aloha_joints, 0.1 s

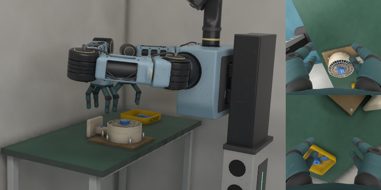R joints 89 45 -88 88 89 -92 5, 529 -226 126, 0 0 -100, 79 61 0, 81, tips 19 -48 131, 19 49 131, -19 49 131, -19 -48 131. L joints 95 43 -86 114 96 -95 -121, 414 126 171, 0 0 -100, 98 -22 0, 81, tips 19 49 132, 19 -48 131, -19 -49 131, -19 48 131. Torso joints 654. Base. Camera -572 1534 532, 49 -85 -18, -86 -51 4
[1.651, 0.759, -1.500, 1.994, 1.678, -1.659, -2.120, 0.73, 0.019, 0.049, 0.132, 0.019, -0.048, 0.131, -0.019, -0.049, 0.131, -0.019, 0.048, 0.131, 1.557, 0.790, -1.533, 1.536, 1.556, -1.597, 0.090, 0.72, 0.019, -0.048, 0.131, 0.019, 0.049, 0.131, -0.019, 0.049, 0.131, -0.019, -0.048, 0.131, 0.654, 0.000, 0.000, 0.000]

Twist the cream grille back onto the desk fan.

done
